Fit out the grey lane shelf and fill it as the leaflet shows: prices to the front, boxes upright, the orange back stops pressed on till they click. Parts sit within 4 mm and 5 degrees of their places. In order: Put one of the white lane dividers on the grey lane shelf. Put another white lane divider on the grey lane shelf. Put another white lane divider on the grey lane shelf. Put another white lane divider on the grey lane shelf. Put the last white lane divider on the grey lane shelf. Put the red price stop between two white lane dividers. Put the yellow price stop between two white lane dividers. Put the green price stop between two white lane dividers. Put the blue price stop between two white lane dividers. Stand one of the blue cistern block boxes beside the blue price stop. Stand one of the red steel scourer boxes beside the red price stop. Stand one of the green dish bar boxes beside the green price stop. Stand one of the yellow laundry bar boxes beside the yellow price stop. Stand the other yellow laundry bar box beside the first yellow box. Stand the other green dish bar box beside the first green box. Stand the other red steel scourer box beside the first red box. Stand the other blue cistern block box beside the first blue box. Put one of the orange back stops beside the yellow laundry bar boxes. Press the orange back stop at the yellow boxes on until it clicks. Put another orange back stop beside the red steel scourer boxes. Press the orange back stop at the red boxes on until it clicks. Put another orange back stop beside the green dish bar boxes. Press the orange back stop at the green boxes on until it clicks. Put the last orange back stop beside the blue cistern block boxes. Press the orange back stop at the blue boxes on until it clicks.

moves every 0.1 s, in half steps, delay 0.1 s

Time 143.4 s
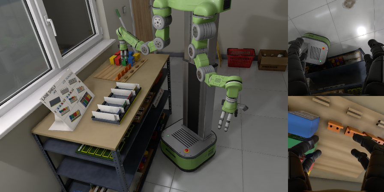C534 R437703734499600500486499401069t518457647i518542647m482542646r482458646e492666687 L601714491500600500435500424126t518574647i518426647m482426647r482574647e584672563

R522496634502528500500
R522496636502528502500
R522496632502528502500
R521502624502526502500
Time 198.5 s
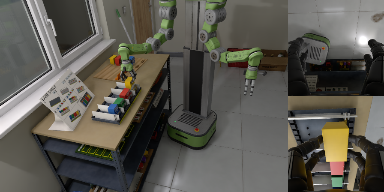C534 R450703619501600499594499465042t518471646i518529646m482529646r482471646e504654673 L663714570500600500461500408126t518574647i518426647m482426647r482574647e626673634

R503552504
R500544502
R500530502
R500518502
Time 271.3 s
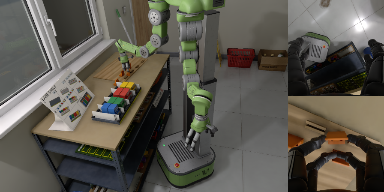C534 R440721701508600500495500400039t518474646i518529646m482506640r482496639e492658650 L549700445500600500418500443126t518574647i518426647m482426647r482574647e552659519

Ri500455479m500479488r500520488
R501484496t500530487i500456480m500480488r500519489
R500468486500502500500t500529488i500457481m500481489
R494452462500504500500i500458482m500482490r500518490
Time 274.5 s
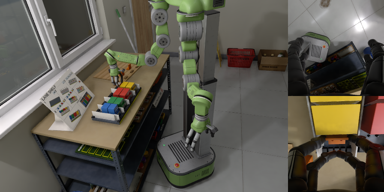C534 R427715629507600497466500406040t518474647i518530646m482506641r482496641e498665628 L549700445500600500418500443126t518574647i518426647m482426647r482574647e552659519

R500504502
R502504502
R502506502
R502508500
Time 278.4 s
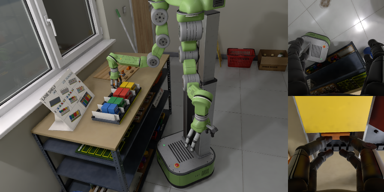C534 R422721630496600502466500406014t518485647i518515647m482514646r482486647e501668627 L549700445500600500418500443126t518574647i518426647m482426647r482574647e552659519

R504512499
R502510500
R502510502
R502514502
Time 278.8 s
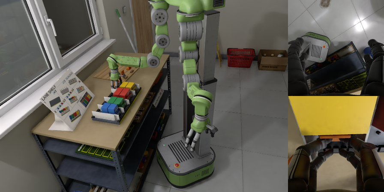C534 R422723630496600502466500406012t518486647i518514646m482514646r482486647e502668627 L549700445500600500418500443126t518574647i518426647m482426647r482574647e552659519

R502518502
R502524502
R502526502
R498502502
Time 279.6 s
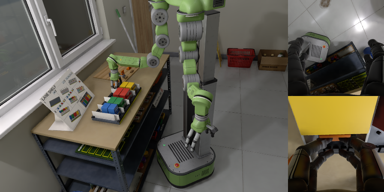C534 R422724630496600502466501406010t519487646i518513646m482512646r482488646e501668627 L549700445500600500418500443126t518574647i518426647m482426647r482574647e552659519

Ri500494498r500505498
Rt500494503i500508504m500508503r500493503
R502482500
R502460502
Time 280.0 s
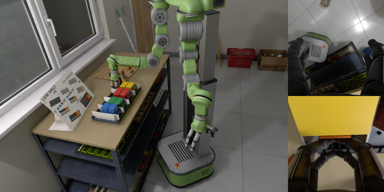C534 R422724630496600502466500406000t518491644i518506644m482507644r482493644e501668627 L549700445500600500418500443126t518574647i518426647m482426647r482574647e552659519

R502438502i500504501
R502430502m500501500
R502446500r500499500
R500474500
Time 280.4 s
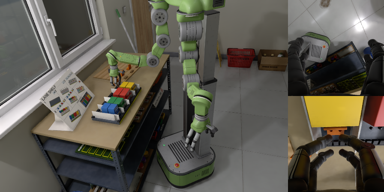C534 R422713630495600502466500406012t518486647i518514647m482514647r482487647e501667627 L549700445500600500418500443126t518574647i518426647m482426647r482574647e552659519

hold
R500500502
hold
hold
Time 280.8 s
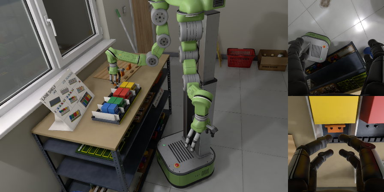C534 R422710630496600502466500406013t518486647i518514647m482514646r482486647e500666627 L549700445500600500418500443126t518574647i518426647m482426647r482574647e552659519

hold
R505498503
hold
R503500504
R500500502
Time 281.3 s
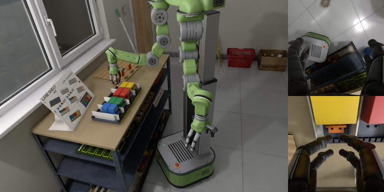C534 R423710630496600502466500406013t518486647i518514647m482514646r482486647e500666627 L549700445500600500418500443126t518574647i518426647m482426647r482574647e552659519

hold
R503498508
R506496525
R509496549500502498500t500497500i500503500m500504500r500496500
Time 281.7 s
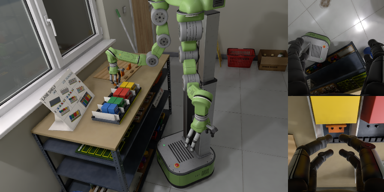C534 R423710631496600502466500406013t518486647i518514647m482514646r482486647e500666627 L549700445500600500418500443126t518574647i518426647m482426647r482574647e552659519

R516498580t500491500i500509500m500509500r500491500
R520502606497502496500t500486500i500514500m500514500r500486500
R523504624497504496500t500483500i500518500m500517500r500483500
R524506632497504494500t500486500i500515500m500515500r500485500
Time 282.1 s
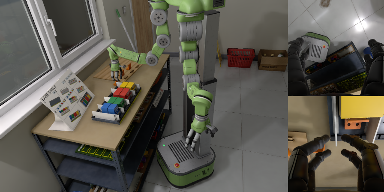C534 R425710646497600501465500406028t518478647i518521647m482521647r482479647e500665630 L549700445500600500418500443126t518574647i518426647m482426647r482574647e552659519

R524506634499504494500
R524504636499504496500
R524504636501506496500
R524504634501506496500
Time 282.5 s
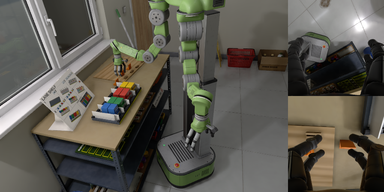C534 R430711673501600498462499408055t518464647i518535647m482535647r482465647e496663639 L549700445500600500418500443126t518574647i518426647m482426647r482574647e552659519

R524504634501504496500m500501500r500499500
R524504634499504496500
R524504636499504494500
R524504630501504496500
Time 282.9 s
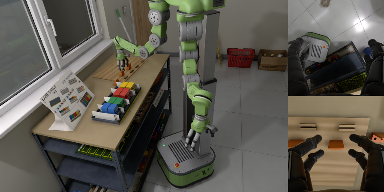C534 R434713701504600497459499409056t518464647i518536647m482536646r482464647e489658652 L549700445500600500418500443126t518574647i518426647m482426647r482574647e552659519

R522504622501504496500
R520506604
R513504575502502498500
R509506545
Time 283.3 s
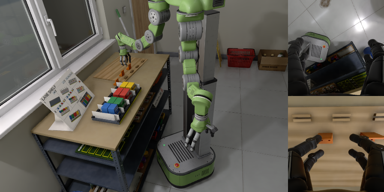C534 R438714726507600495456499410056t518464647i518536647m482536646r482464647e483649669 L549700445500600500418500443126t518574647i518426647m482426647r482574647e552659519

R505502521
hold
hold
hold
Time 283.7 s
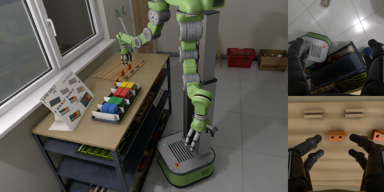C534 R440715732508600496456500410056t518464647i518536647m482536646r482464647e482645674 L549700445500600500418500443126t518574647i518426647m482426647r482574647e552659519

hold
hold
R500498498
R499498496
hold
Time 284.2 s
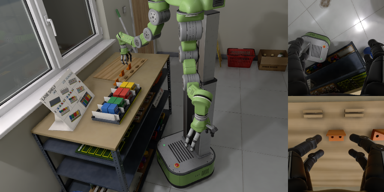C534 R439715732508600496456500410056t518464647i518536647m482536646r482464647e482646674 L549700445500600500418500443126t518574647i518426647m482426647r482574647e552659519

hold
hold
R504508499500502500500
R506520499
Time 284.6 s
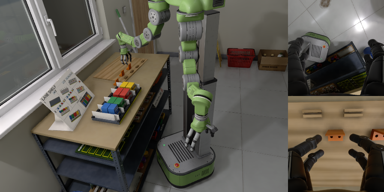C534 R439715732508600496456500410056t518464647i518536647m482536646r482464647e482646674 L549700445500600500418500443126t518574647i518426647m482426647r482574647e552659519

R506526499500502500500
R502522500t500504499i500497499m500497500r500503500
R500512500t500509499i500491499m500492500r500508500
R502506498t500512500i500488500m500488500r500512500
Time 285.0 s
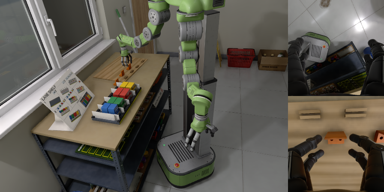C534 R439720732508600496455500411053t518466647i518534647m482535646r482465647e481646674 L549700445500600500418500443126t518574647i518426647m482426647r482574647e552659519

Rt500512500i500488500m500488500r500512500
Rt500504499i500494499m500494499r500506499
Rt500515494i500476492m500481493r500519493
Rt500526489i500461482m500468484r500532484
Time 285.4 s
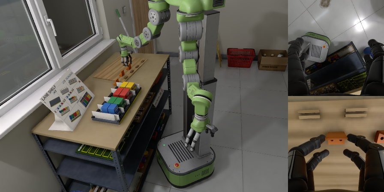C534 R440721732508600496455500411042t518472647i518530647m482523646r482477646e481646674 L549700445500600500418500443126t518574647i518426647m482426647r482574647e552659519

R502496500t500530487i500457479m500467482r500533482
R502478500t500533486i500454477m500476487r500524487
R502456498t500534486m500482491r500518491
R500430488t500533486
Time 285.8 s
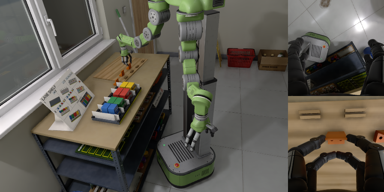C534 R440718732508600496455500411039t518473646i518528646m482505638r482495638e482646674 L549700445500600500418500443126t518574647i518426647m482426647r482574647e552659519

R498412472
R490420437500498500500
R483442401498496498500
R480468378498496498500
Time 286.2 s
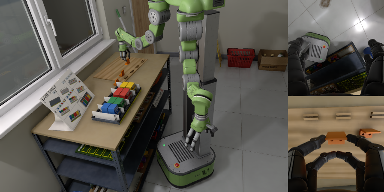C534 R438703723507600497456501410039t518473646i518528646m482505639r482495639e483648668 L549700445500600500418500443126t518574647i518426647m482426647r482574647e551659519

R476482370498496498500
R476492368498496498500
R476494370
R479496372498496498500
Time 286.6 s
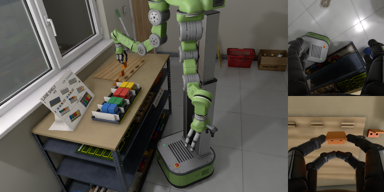C534 R433699696508600498458501409039t518473646i518528646m482505639r482495639e487653653 L549700445500600500418500443126t518574647i518426647m482426647r482574647e552659519

R479496372
R479496372496496501500
R476496370496496501500
R476496370498496498500
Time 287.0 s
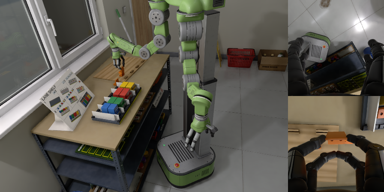C534 R429698670508600497460500408039t518473646i518528646m482505639r482495639e490656641 L549700445500600500418500443126t518574647i518426647m482426647r482574647e551659519

R479496372
R479496372498496500500
R479494372
R478494370498496500500
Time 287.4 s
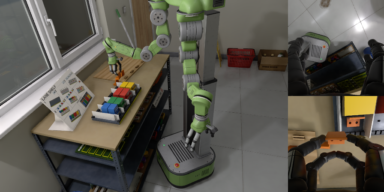C534 R424697643508600498463501407039t518473646i518528646m482505639r482495639e492657632 L549700445500600500418500443126t518574647i518426647m482426647r482574647e551659519

R479496372498496498500
R477504372
R477514376496496501500
R482536395
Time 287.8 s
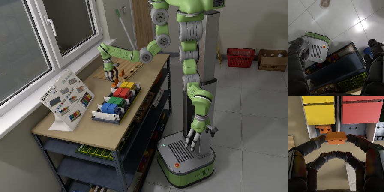C534 R419698617509600498465501406039t518473646i518528646m482505639r482495639e488656625 L549700445500600500418500443126t518574647i518426647m482426647r482574647e552659519

R489554425498498500500
R494556458
R498544486
R502524500
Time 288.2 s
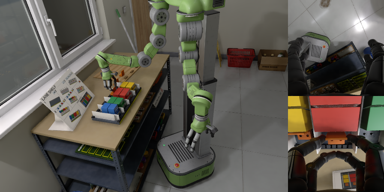C534 R417708603509600498466501406039t518473646i518528646m482505639r482495639e485662620 L549700445500600500418500443126t518574647i518426647m482426647r482574647e552659519

hold
hold
hold
R500500502
hold
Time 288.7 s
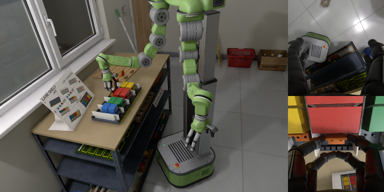C534 R417710603509600497466500406039t518473646i518528646m482505639r482495639e486663620 L549700445500600500418500443126t518574647i518426647m482426647r482574647e552659519

R500502502
R501506504498498500500
R501510504
R503510504
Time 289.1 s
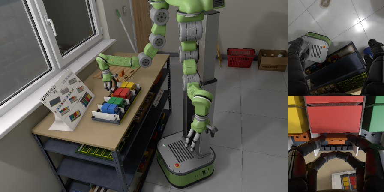C534 R417710603509600497467500406039t518473646i518528646m482505639r482495639e485663620 L549700445500600500418500443126t518574647i518426647m482426647r482574647e552659519

R502508502
R502508502
R500510502
R500510502
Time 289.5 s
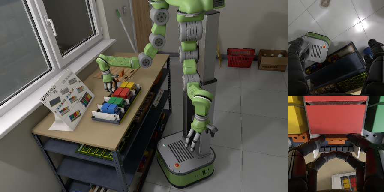C534 R417713603509600496467499406039t518473646i518528646m482505639r482495639e486663620 L549700445500600500418500443126t518574647i518426647m482426647r482574647e552659519

R502508502
R502506502
R502506502
R500506500
